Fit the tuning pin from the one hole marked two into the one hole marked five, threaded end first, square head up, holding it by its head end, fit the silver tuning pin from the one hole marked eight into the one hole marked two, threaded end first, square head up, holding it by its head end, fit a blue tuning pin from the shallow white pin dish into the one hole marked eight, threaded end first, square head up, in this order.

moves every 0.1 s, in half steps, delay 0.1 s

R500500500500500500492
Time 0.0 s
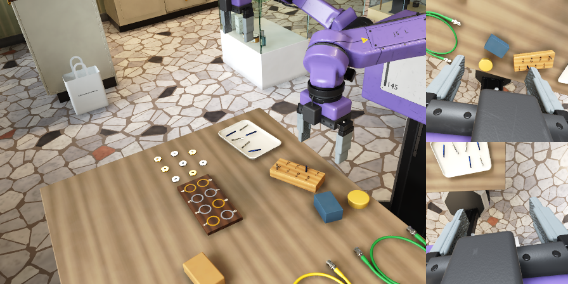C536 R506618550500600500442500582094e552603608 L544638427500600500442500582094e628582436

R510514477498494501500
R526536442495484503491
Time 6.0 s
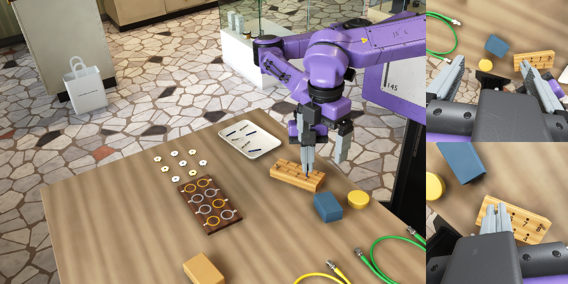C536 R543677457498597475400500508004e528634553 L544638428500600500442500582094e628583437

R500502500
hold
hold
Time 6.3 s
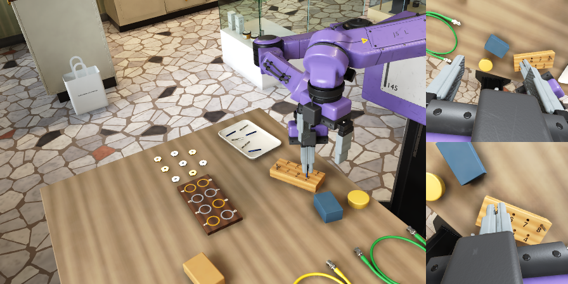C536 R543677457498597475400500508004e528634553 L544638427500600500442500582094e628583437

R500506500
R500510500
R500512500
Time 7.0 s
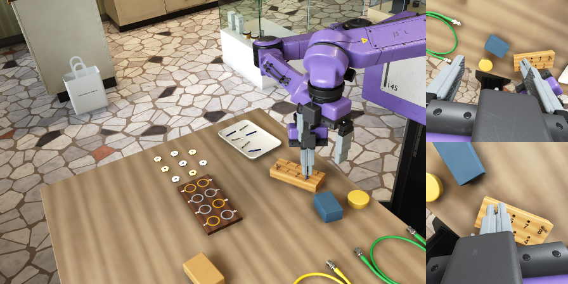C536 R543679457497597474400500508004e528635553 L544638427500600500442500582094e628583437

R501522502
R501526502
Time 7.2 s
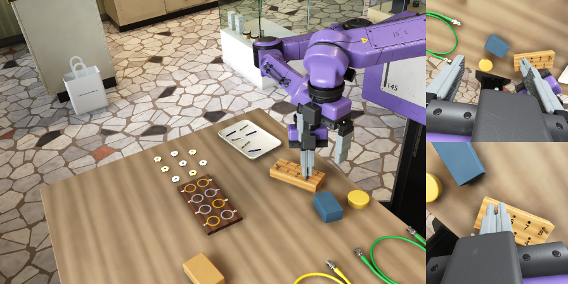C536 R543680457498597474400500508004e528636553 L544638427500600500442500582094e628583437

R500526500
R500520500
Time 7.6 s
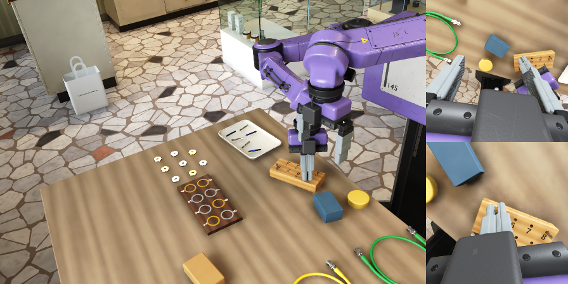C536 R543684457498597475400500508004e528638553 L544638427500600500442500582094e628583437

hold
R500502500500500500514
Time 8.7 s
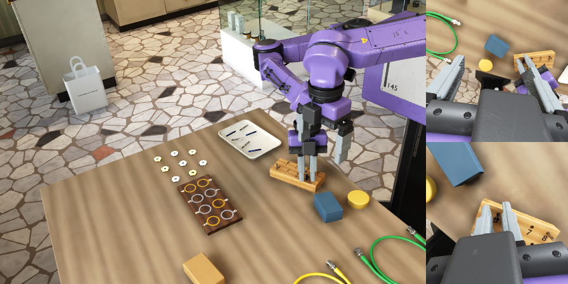C536 R543684457498597474400500508018e528638553 L544638427500600500442500582094e628583437

R499454503500498500500
R480464515500490500500
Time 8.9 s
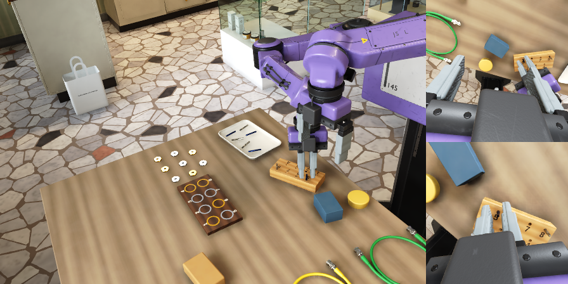C536 R543681457497597474400500508018e528637553 L544638427500600500442500582094e628583437

R462476531500478500500
R443488543500468500500
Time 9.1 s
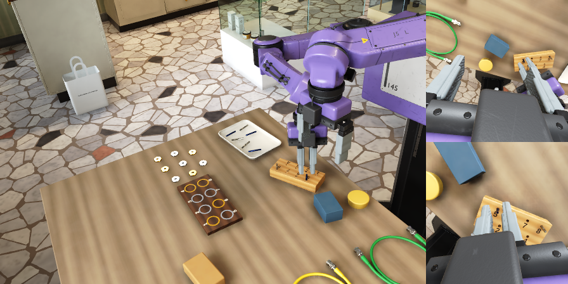C536 R542678458498597474400499506018e528635553 L544638427500600500442500582094e628583437

R434492552500462500500
R429496554500460500500
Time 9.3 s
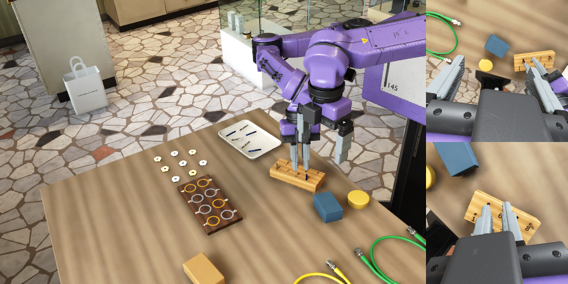C536 R537677461500597474400499498018e528634557 L544638427500600500442500582094e628583437

R428498557500458500500
R441504546500466500500
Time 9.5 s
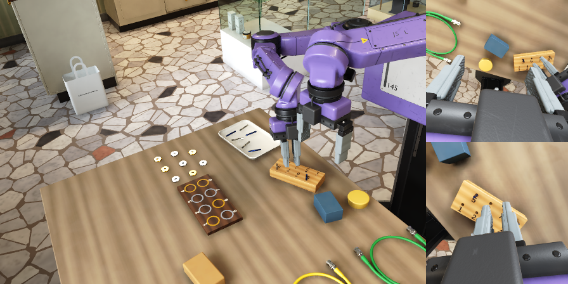C536 R532677465503597474401499487018e528634561 L544638427500600500442500582094e628583437

R457508534500476500500
R478512518
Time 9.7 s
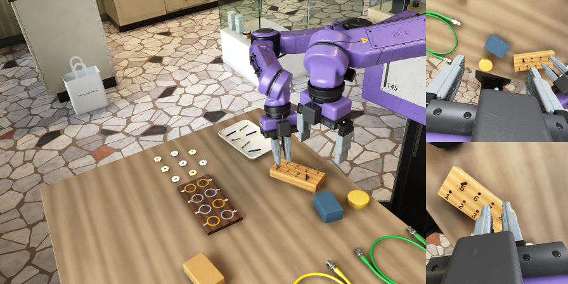C536 R527677469505597475403500478018e527634565 L544638427500600500442500582094e628583437

R490512507
R496510502
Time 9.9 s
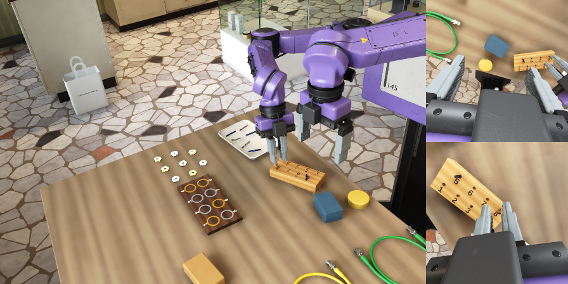C536 R526678470506597475403500474018e528634567 L544638428500600500442500582094e628583437

hold
hold
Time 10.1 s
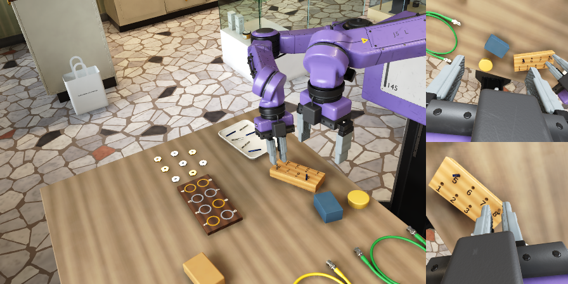C536 R525679470506597475403499474018e528634567 L544638427500600500442500582094e628583437

hold
hold
R500508500
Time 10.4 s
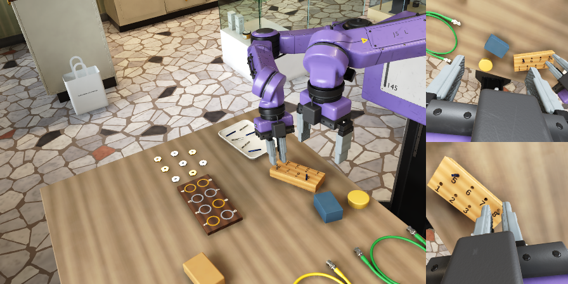C536 R525679470506597475403499474018e528634567 L544638427500600500442500582094e628583437

R500518500
R501528502
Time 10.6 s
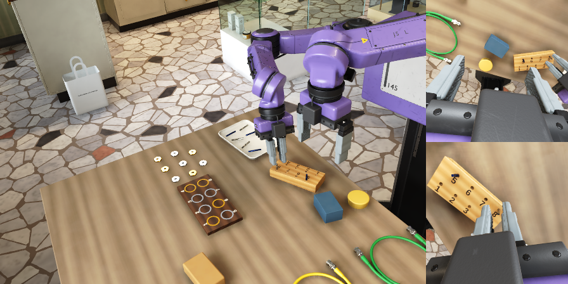C536 R525679470506597475403499474018e528634567 L544638427500600500442500582094e628583437

R499530503
R500526500
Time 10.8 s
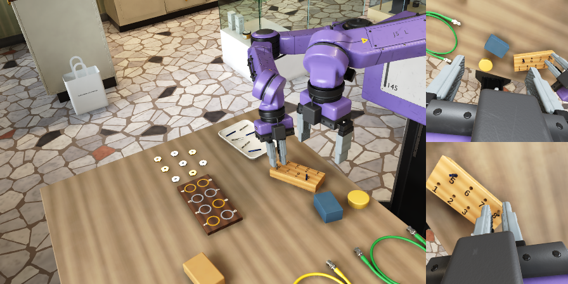C536 R525682470506597475403500474018e528635567 L544638427500600500442500582094e628583437

R500518500
R500512500
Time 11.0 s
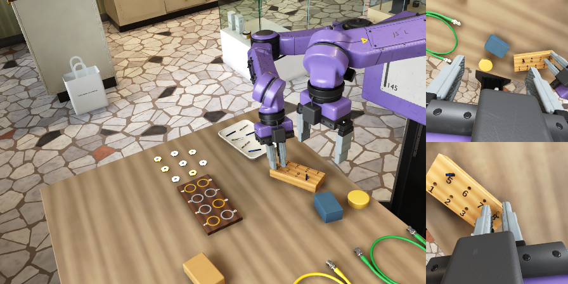C536 R525684470506597475403499474018e528636568 L544638427500600500442500582094e628583437

hold
hold
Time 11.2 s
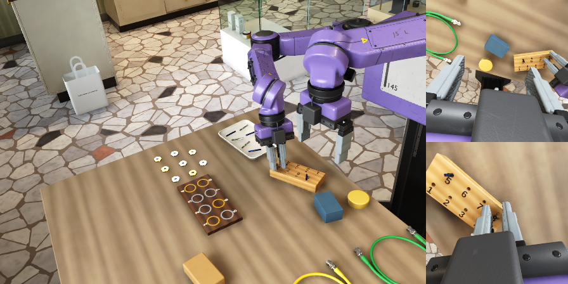C536 R525685470506597475403499474018e528637568 L544638427500600500442500582094e628583437

R500500500500498500482
hold
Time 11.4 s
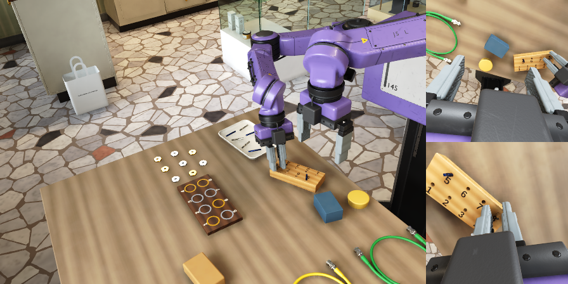C536 R525685470506597475403499474017e528637568 L544638427500600500442500582094e628583437

hold
hold
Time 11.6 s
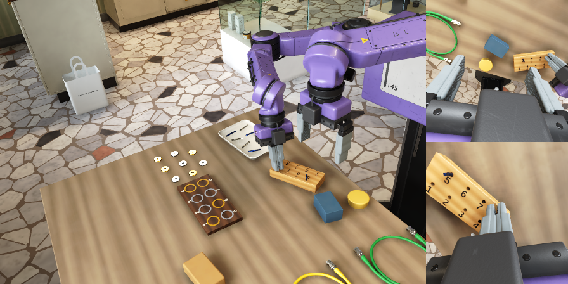C536 R525685470506597475404499474004e528637568 L544638427500600500442500582094e628583437

hold
hold
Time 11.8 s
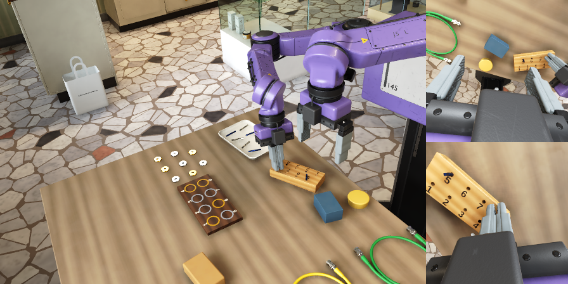C536 R525685470506597475404500473004e528637568 L544638427500600500442500582094e628583437

hold
R500492500
R500484500
R500470500
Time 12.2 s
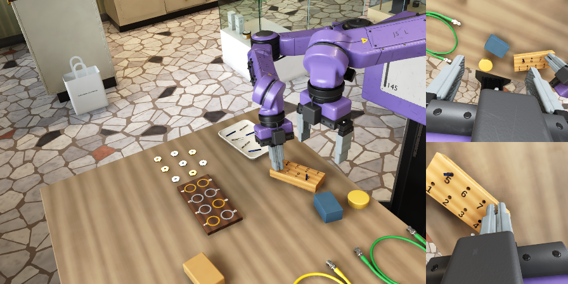C536 R525685470506597475404500473004e528637568 L544638427500600500442500582094e628583437

R500460500
R500454500
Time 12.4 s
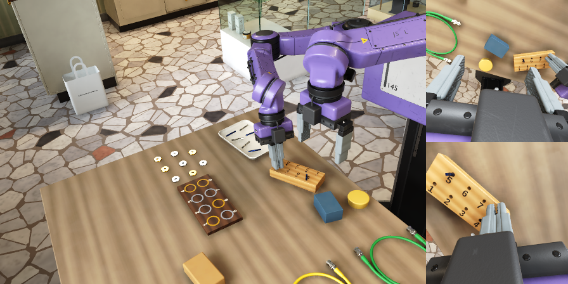C536 R525683470506597475404499473004e528636568 L544638427500600500442500582094e628583437

R506452499
R532462492
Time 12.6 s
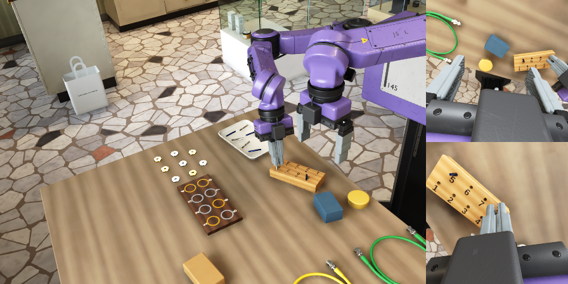C536 R525680470506597475404499473004e528634568 L544638427500600500442500582094e628583437

R562476484
R592488478
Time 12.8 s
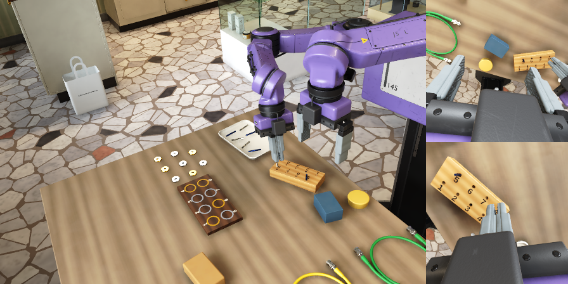C536 R526676470506597475404499473004e528633567 L544638427500600500442500582094e628583437

R605496473
R594504477e499512467
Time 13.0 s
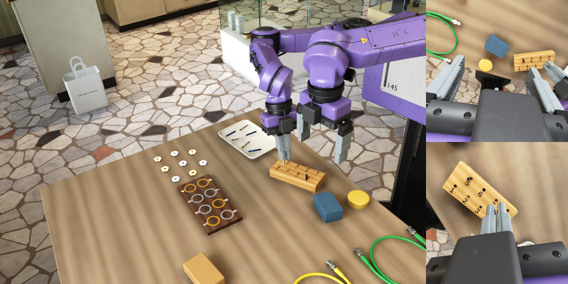C536 R531675469506597475404499474004e528632566 L544638427500600500442500582094e628583437

R568510483
R540514491
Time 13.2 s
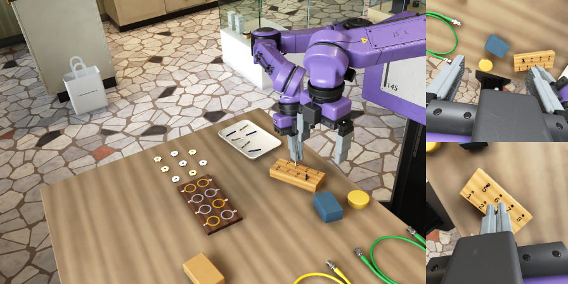C536 R539675466506597475404499473004e527633563 L544638427500600500442500582094e628583437

R519514497
R508510498
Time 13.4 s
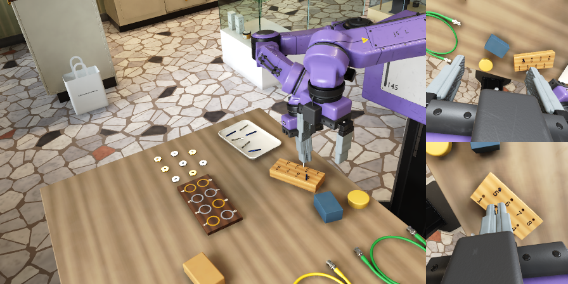C536 R543676466506597475404499474004e527634562 L544638427500600500442500582094e628582437

hold
hold
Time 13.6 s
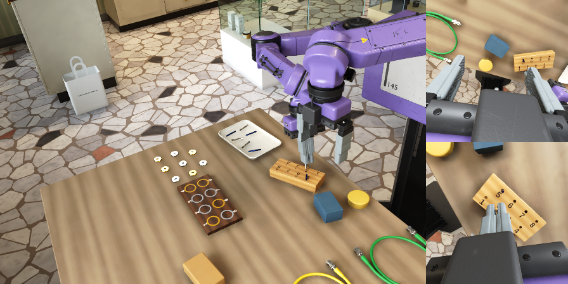C536 R544677465506597475404499473004e527635561 L544638427500600500442500582094e628582437

hold
hold
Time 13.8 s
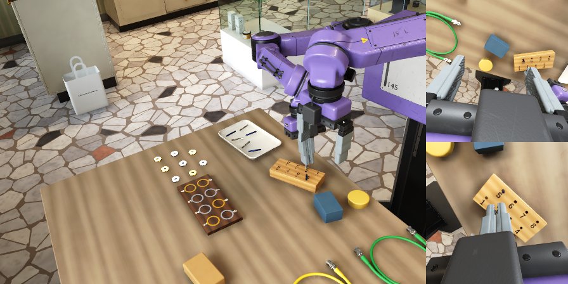C536 R544677465506597475404499473004e527635561 L544638427500600500442500582094e628582437

R500506500
R500512500
R500516500
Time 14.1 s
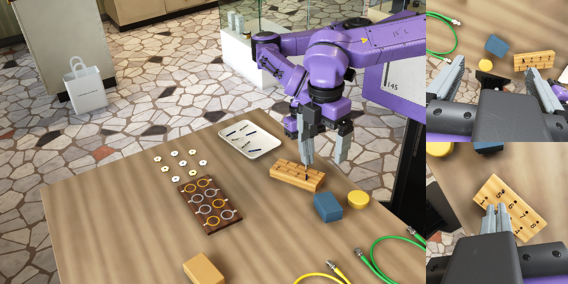C536 R544678465506597475404500473004e527635561 L544638427500600500442500582094e628582437

R500516500
R500512500
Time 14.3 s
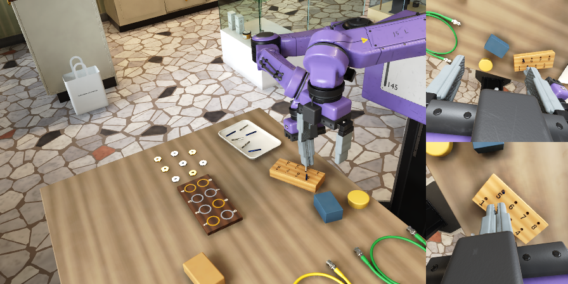C536 R544679465507597475404500473004e528635561 L544638427500600500442500582094e628582437

R500512500
R500516500
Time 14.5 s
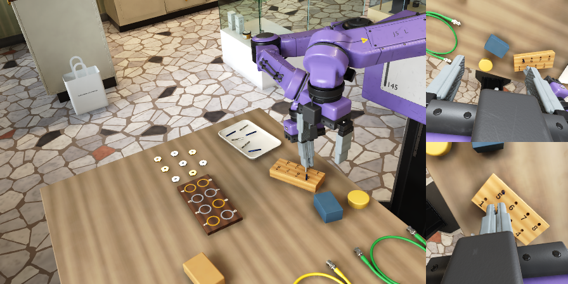C536 R544680465507597475404500473004e528636561 L544638427500600500442500582094e628582437

R500522500
R500526500
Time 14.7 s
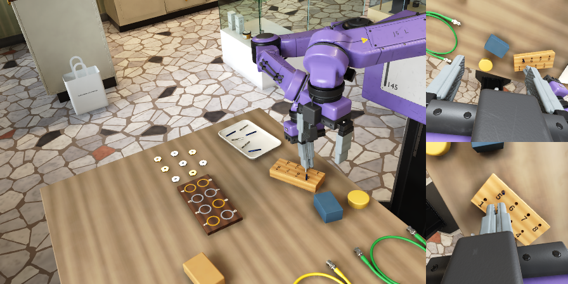C536 R544681465506597475404499473004e528636561 L544638427500600500442500582094e628582437

R500528500
hold
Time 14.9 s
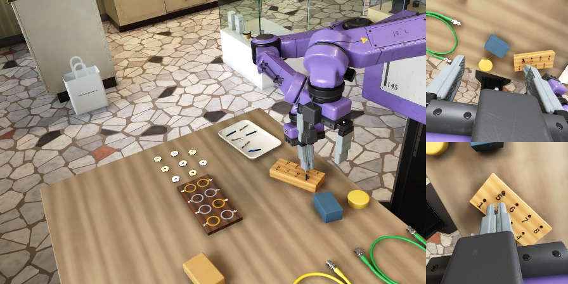C536 R544683465506597475404500473004e528637562 L544638427500600500442500582094e628582437

R502512499
hold
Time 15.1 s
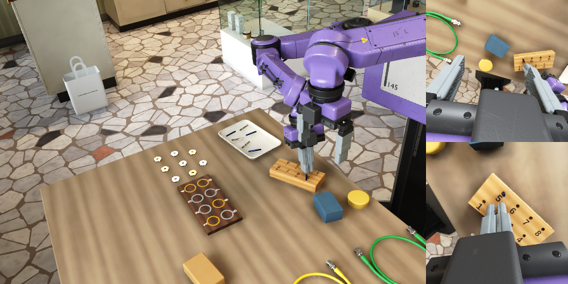C536 R544685465506597475404500473004e528638562 L544638427500600500442500582094e628582437

hold
R500502500499500498514
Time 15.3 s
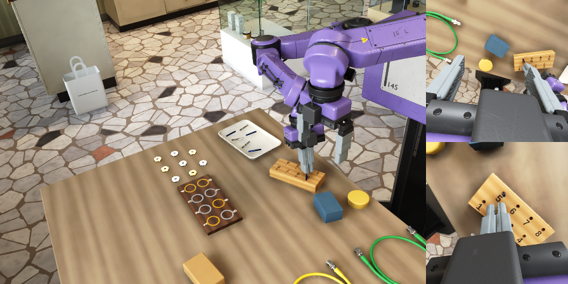C536 R544685465506597475404499473004e528638562 L544638427500600500442500582094e628582437

hold
hold
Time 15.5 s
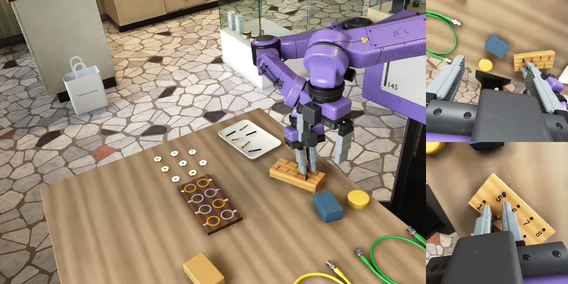C536 R545685465507597475404500473018e528638562 L544638427500600500442500582094e628582437

hold
hold
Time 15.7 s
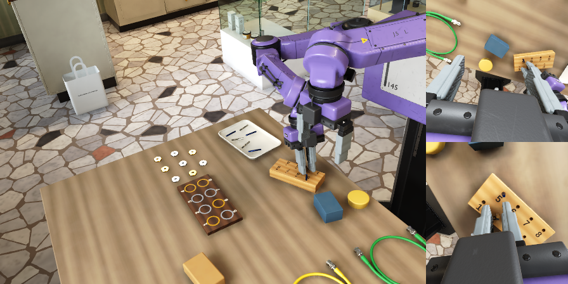C536 R544685465507596474404500473018e528638562 L544638427500600500442500582094e628582437

hold
R500488500
R500476500
R500464500
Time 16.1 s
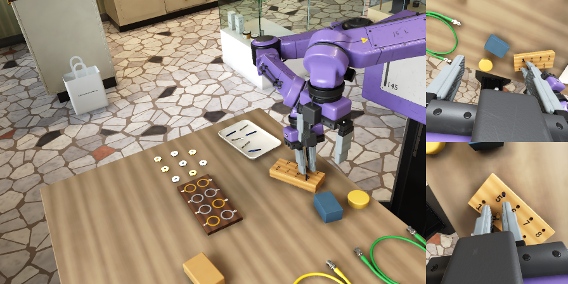C536 R544685465507596475404500473018e528638562 L544638427500600500442500582094e628582437

R499456503501500502500
R488444511502498504500
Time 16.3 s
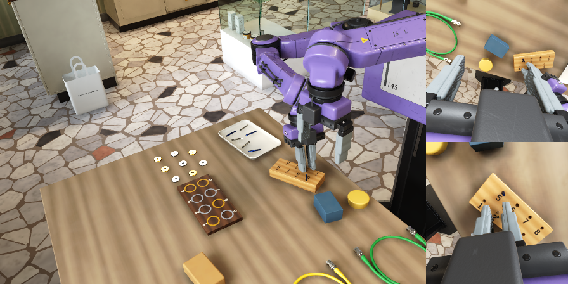C536 R544683465507596475404500473018e528637562 L544638427500600500442500582094e628582437

R474436524505496504500
R465442533509486513500
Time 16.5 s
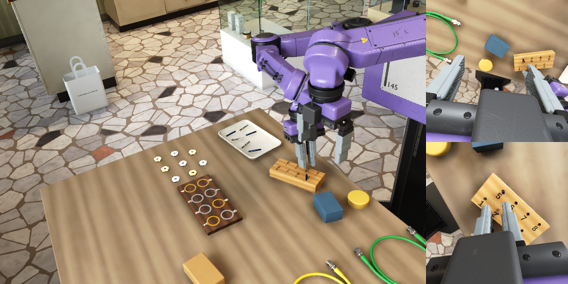C536 R544679466507597475404500473018e527636562 L544638427500600500442500582094e628582437

R463458537515476521500
R466478535520470530500
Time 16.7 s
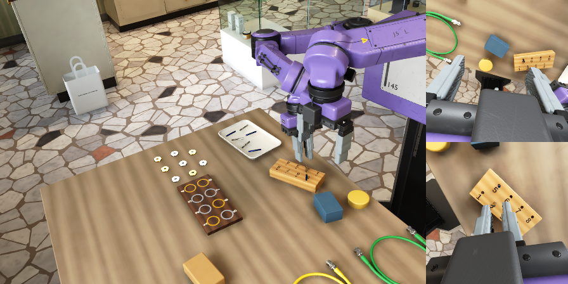C536 R542674468505597476404498472018e527632563 L544638427500600500442500582094e628582437

R469492532522466534500
R473500530523464536500
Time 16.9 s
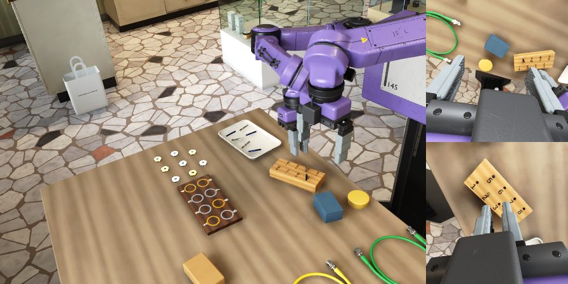C536 R539672471500598481407493464018e528629564 L544638428500600500442500582094e628582437

R473502530523464536500
R474504532523464536500
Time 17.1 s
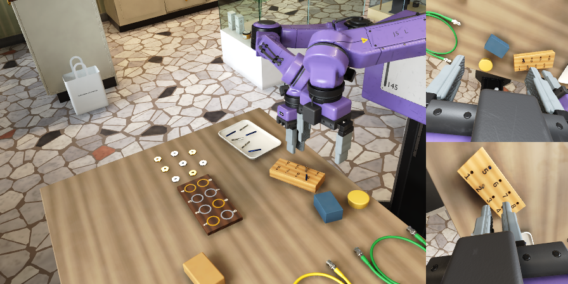C536 R537672473493599486411487456018e528625563 L544638427500600500442500582094e628582437

R474504532523466536500
R475506531523464536500
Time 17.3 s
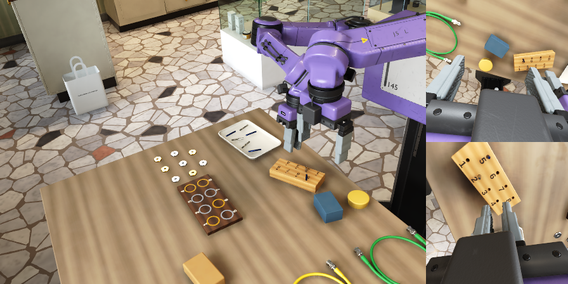C536 R535672475485598491417482447018e528622563 L544638427500600500442500582094e628582437

R475506531523464536503
R474506532525464535500
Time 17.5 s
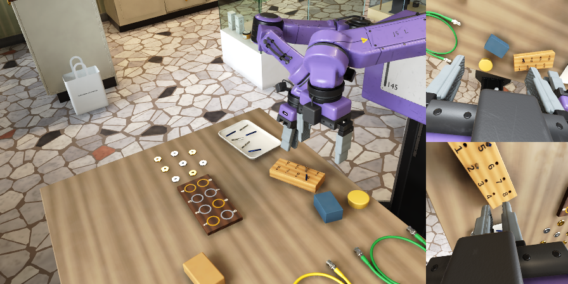C536 R533672477477597494424478438018e529620563 L544638427500600500442500582094e628582437

R474506533523464536500
R473506534523466536500
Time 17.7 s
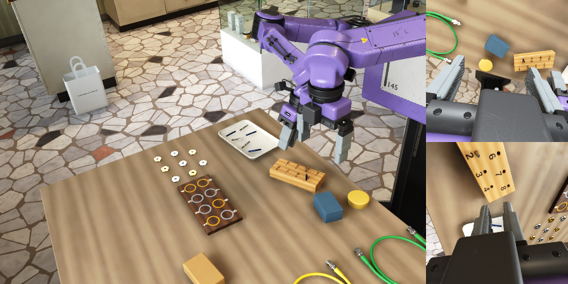C536 R531673480468595498433476430021e529617563 L544638427500600500442500582094e628582437

R473508534523466536500
R473508534523466536500
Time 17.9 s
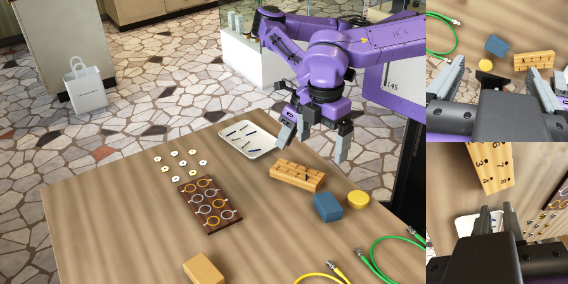C536 R529674482460592500442474423021e530615563 L544638427500600500442500582094e628582437

R473508534523464536500
R474508536523464536500
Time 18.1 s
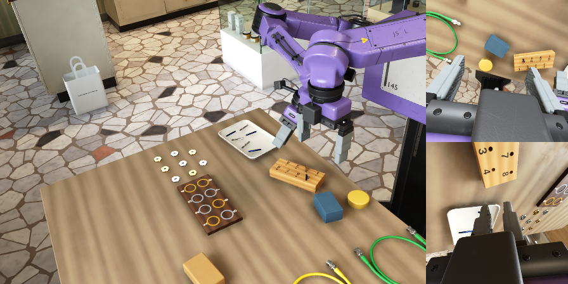C536 R527674485452588501451474417021e531613564 L544638427500600500442500582094e628582437

R474508536524464533500
R472508537522464534500
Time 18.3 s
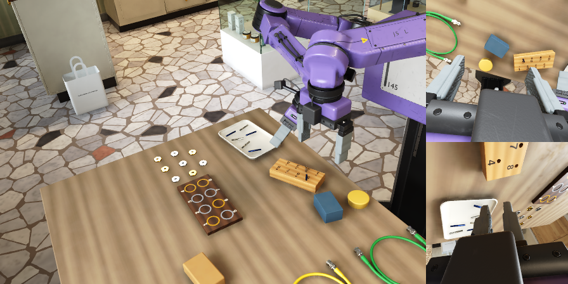C536 R525675487444583501462475411021e531611565 L544638427500600500442500582094e628582437

R472508537523464536500
R470510538523464536500
